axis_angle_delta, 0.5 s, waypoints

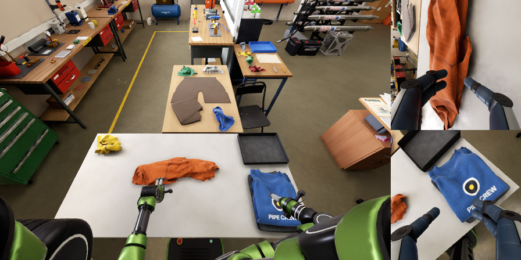R 281 -409 262, 38 -15 -91, -60 -80 -11, 60, tips 0 -39 145, 12 38 146, -12 38 146. L 436 214 60, 73 0 -68, -67 -14 -73, 31, tips 0 24 145, 12 -24 146, -12 -24 146. Base. Head 0 52. Camera 107 0 1042, 62 0 -78, 0 -100 0

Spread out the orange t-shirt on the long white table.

right position: 0.0 0.0 0.0; rotation: 0.98 0.22 0.01 0.1; gripper: 6.0; thumb: 0.0 0.0 0.0; index: 0.0 0.1 0.0; middle: 0.0 0.1 0.0
left position: 4.5 -0.3 -1.2; rotation: 0.00 -1.00 -0.01 2.6; gripper: 3.1; thumb: 0.0 0.1 0.1; index: 0.0 0.0 0.0; middle: 0.0 0.1 0.0
base: 0.0 0.0 0.0
head: 0.0 0.1
